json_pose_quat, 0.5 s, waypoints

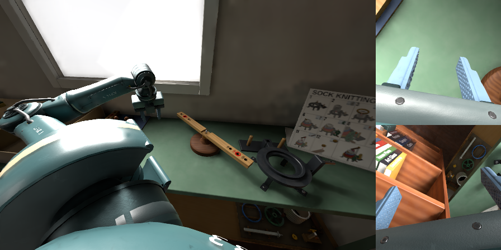R 398 -257 406, 0 0 -100, 0 100 0, 110. L 244 541 177, 11 32 -94, 95 -31 1, 53. Base. Head 52 36. Camera 83 69 478, 50 64 -59, 79 -61 0
{"right": {"position": [0.398, -0.257, 0.406], "rotation": [0.000, 0.000, -1.000, 0.000], "gripper": 0.110}, "left": {"position": [0.244, 0.541, 0.177], "rotation": [0.098, -0.796, -0.580, -0.139], "gripper": 0.053}, "base": [0.000, 0.000, 0.000], "head": [0.912, 0.630]}

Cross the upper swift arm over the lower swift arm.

{"right": {"position": [0.398, -0.257, 0.405]}, "left": {"position": [0.108, 0.670, 0.169], "rotation": [0.082, -0.859, -0.483, -0.152]}}
